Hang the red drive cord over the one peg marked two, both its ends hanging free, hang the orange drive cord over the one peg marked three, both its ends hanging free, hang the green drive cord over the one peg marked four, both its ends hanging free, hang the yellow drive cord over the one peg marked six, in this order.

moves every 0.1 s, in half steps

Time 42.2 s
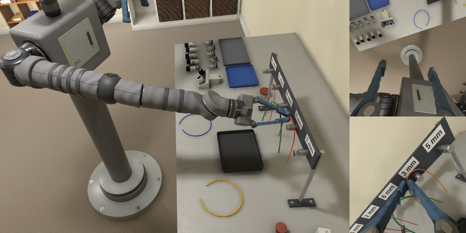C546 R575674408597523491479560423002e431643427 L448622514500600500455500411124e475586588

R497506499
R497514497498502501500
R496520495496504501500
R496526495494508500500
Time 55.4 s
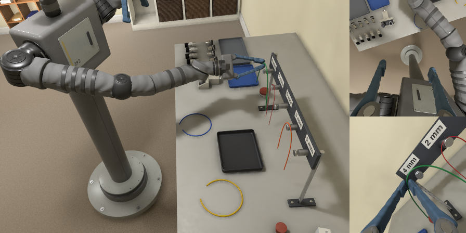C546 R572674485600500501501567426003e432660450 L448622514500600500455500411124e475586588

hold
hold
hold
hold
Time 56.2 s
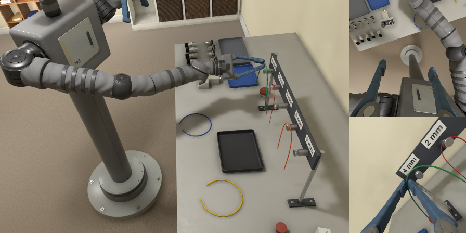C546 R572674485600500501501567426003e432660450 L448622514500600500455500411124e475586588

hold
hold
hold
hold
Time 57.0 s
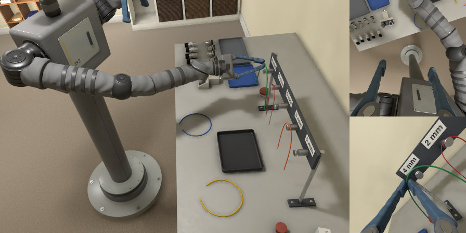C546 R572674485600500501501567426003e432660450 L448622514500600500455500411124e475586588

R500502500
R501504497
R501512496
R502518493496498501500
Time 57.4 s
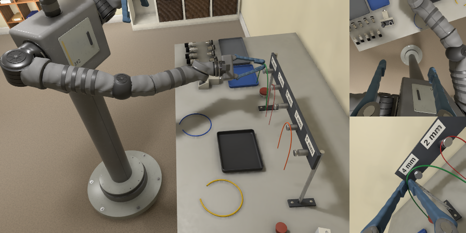C546 R573675484600500501501567425003e432660451 L448622514500600500455500411124e475586588

R499522492494498500500
R499522492492496501500
R498518492492496501500
R498514492494496500500
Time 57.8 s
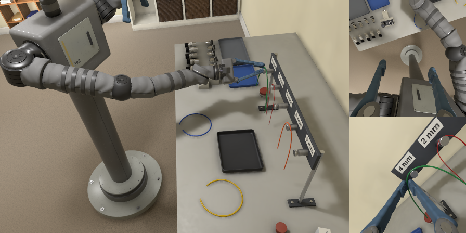C546 R573678483600500503502564423003e432661450 L448622514500600500455500411124e475586588

R499508496496498499500
hold
hold
hold
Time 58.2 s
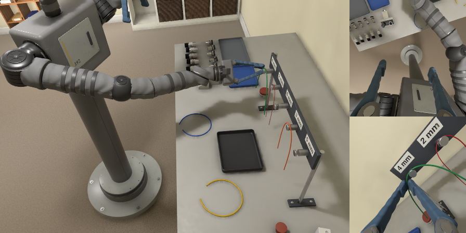C546 R572679483600500503503563422003e431662450 L448622514500600500455500411124e475586588

hold
hold
hold
hold
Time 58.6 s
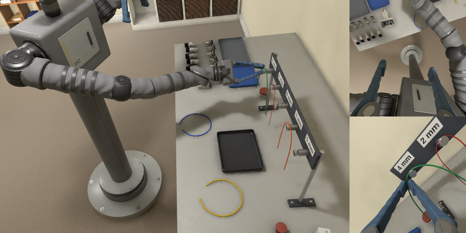C546 R572679483600500503503563422003e431662450 L448622514500600500455500411124e475586588

hold
hold
hold
hold
hold
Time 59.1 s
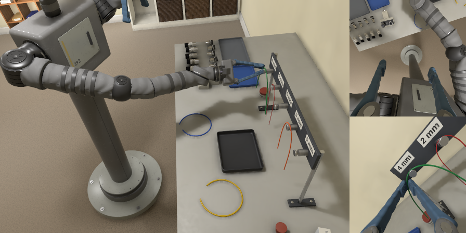C546 R572679483600500503503563422003e431662450 L448622514500600500455500411124e475586588

hold
R500498500500500500514
R499498503
R499496503
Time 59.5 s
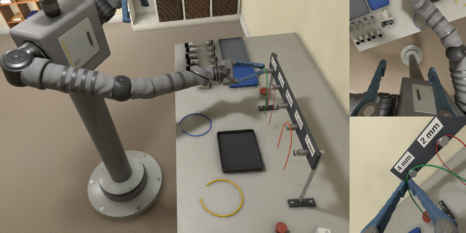C546 R572679483600500503503562422003e432662450 L448622514500600500455500411124e475586588

R499498503
hold
hold
hold
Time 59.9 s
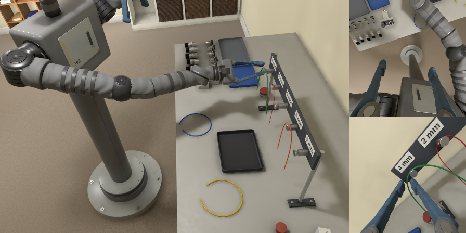C546 R572679483600500503502563422017e431662450 L448622514500600500455500411124e475586588

hold
hold
hold
hold
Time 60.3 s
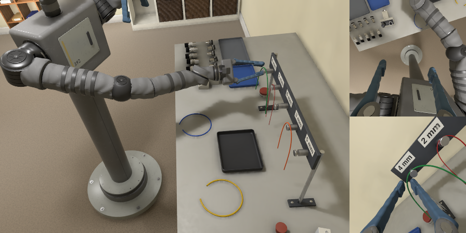C546 R572679483600500503503563422017e431662450 L448622514500600500455500411124e475586588

hold
hold
hold
hold
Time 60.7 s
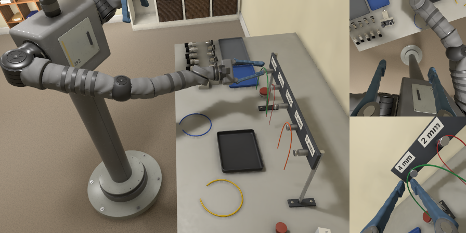C546 R572679483600500503503563422017e431662450 L448622514500600500455500411124e475586588

hold
R498500501501500502496
R494500500503502501500
R480500498509508503500
R465502496517514507500
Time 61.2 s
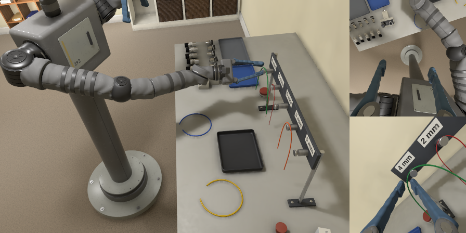C546 R572679483600501503502563422017e431662448 L448622514500600500455500411124e475586588

R443504493529522512500
R427506488539530517500e478538452
R416506481547536521500e476548464
R414510473552538523500
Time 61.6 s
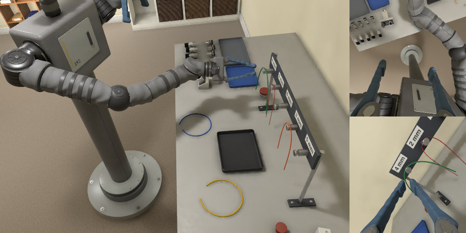C546 R562679482599509490487576436013e428668441 L448622514500600500455500411124e475586588

R417512463554540525500
R422514453556542524500
R426518440556544524500
R428522426556544524500
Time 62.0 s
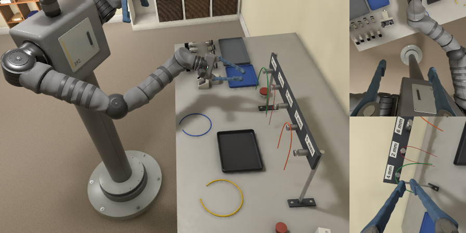C546 R549681475593527475465587465013e424676441 L448622514500600500455500411124e475586588

R430526413556544524500
R432530400556544524500
R434536385556544524500e475540502
R435542374557544526500e476534497
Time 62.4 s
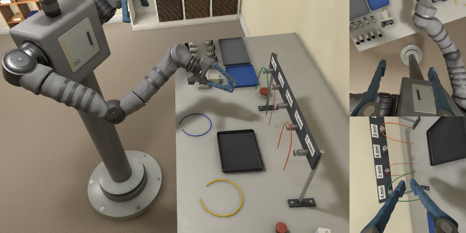C546 R539685462582547467450587501013e420684442 L448622514500600500455500411124e475586588

R435546361554544525500e478530490
R437550354554544525500e479526488
R437556350554544525500e482520483
R439558347552542525500
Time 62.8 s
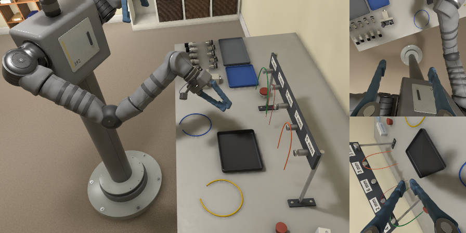C546 R530691443569565466444576533013e416689439 L448622514500600500455500411124e475586588

R441564349552540523500
R442566351552540523500
R445570354552540523500
R446576358552540523500
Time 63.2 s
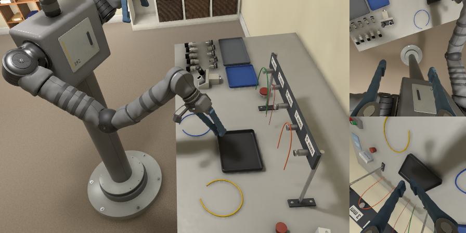C546 R520702417551583476447552567013e414689435 L448622514500600500455500411124e475586588

R449582367552540523500
R453588380552540523500
R463588403551540522500
R469586424548538520500
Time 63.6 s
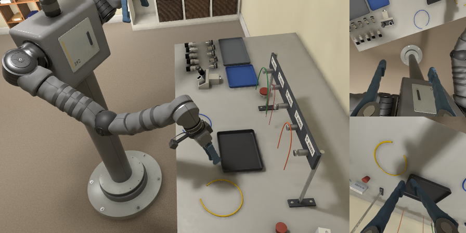C546 R513716397536593491459524588013e415684427 L448622514500600500455500411124e475586588

R478574450541532516500
R483560468532526515500
R491540484522516510500
R495524491513510506500
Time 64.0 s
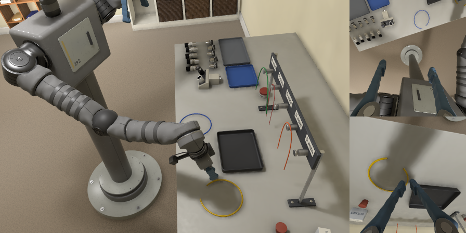C546 R510726391527596505472503596013e417677422 L448622514500600500455500411124e475586588

hold
hold
R500502500
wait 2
R500508500500498500500
